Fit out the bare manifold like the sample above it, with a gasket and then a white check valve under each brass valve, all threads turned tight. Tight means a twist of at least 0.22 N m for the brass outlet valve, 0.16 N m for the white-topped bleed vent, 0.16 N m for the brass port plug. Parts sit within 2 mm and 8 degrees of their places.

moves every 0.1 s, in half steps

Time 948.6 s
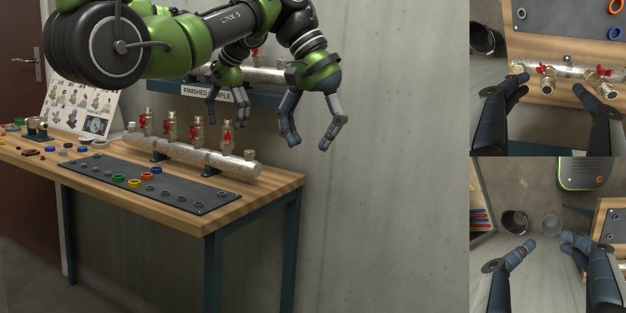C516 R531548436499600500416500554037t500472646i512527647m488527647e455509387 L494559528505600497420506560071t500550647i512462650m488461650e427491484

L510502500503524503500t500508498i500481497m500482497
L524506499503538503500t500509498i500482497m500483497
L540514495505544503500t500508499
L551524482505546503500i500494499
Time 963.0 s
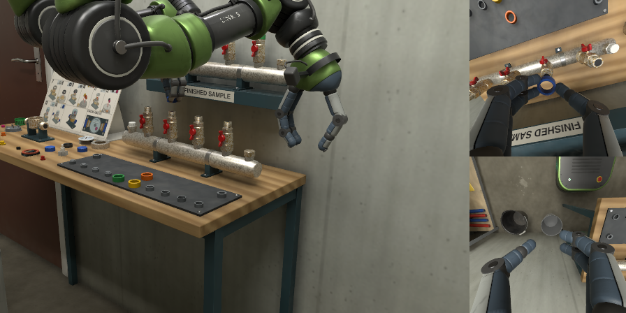C516 R531548436500600500416500554037t500472646i512527647m488527647e455509387 L454550558500600500448500585021t500519644i512481646m488481646e400503485

L498536498
L498534498
L498530498
L498526498
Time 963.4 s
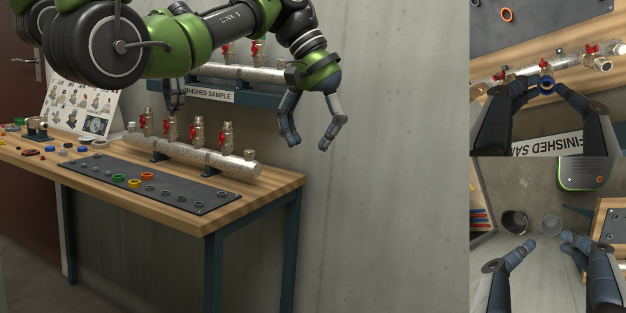C516 R531548437500600500416500554037t500472646i512527647m488527647e455509387 L454555558500600500448500585021t500519644i512481646m488481646e400503484

L500522498
L500518498
L500516498
hold
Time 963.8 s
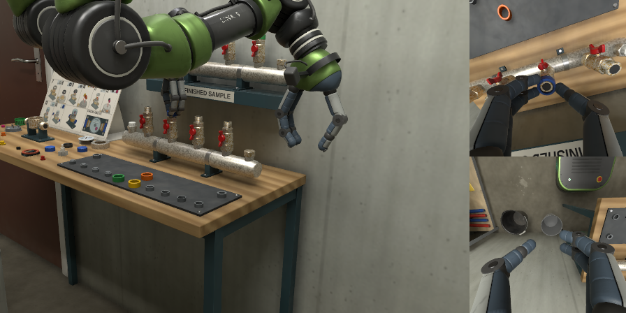C516 R531548436500600500416500554037t500472646i512527647m488527647e455509387 L454559558500600500448500585021t500519644i512481646m488481646e400503484

hold
L498500498
hold
hold
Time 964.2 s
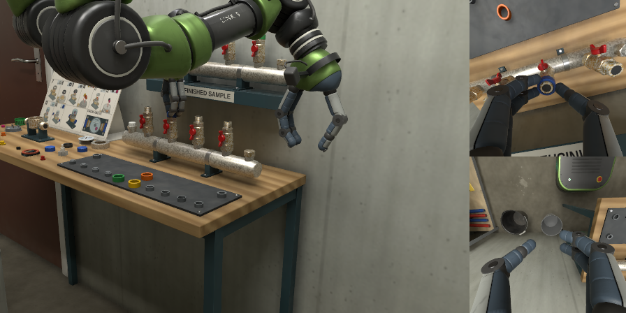C516 R531548436500600500416500554037t500472646i512527647m488527647e455509387 L454559558500600500448500585021t500519644i512481646m488481646e400503484

hold
Lt500497499i500503499m500503499
Lt500501500i500501500m500501500
Lt500501500i500498500m500498500
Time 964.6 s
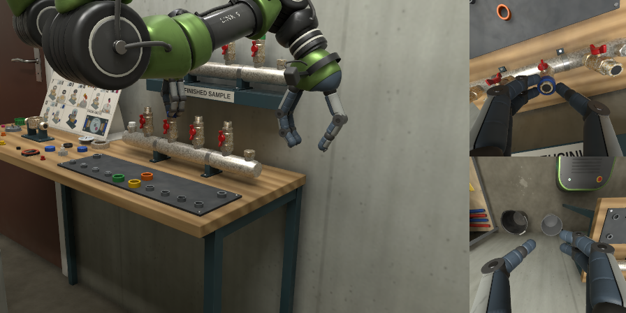C516 R531548436500600500416500554037t500472646i512527647m488527647e455509387 L454559558500600500448500585023t500521645i512480646m488480646e400503484

Lt500502500i500497500m500497500
Lt500503500i500496500m500496500
hold
hold
